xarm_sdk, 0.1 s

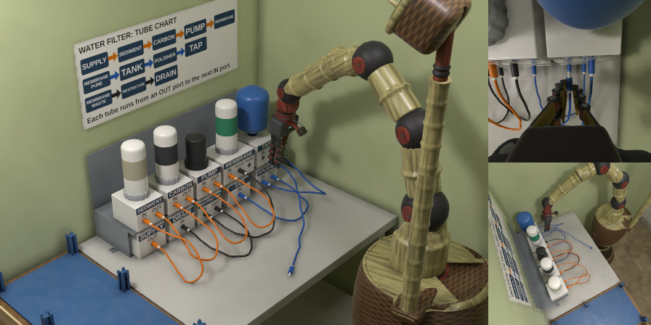R 646 -203 149, 17 -2 -99, -14 -99 0, 12. Camera -545 1661 1418, 50 -70 -50, -81 -58 0
arm.set_servo_cartesian([646.4, -203.5, 149.4, -179.9, -9.7, -8.3])
arm.set_gripper_position(78)

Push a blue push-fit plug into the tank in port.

arm.set_servo_cartesian([649.4, -204.1, 149.7, -179.9, -9.6, -8.3])
arm.set_gripper_position(0)
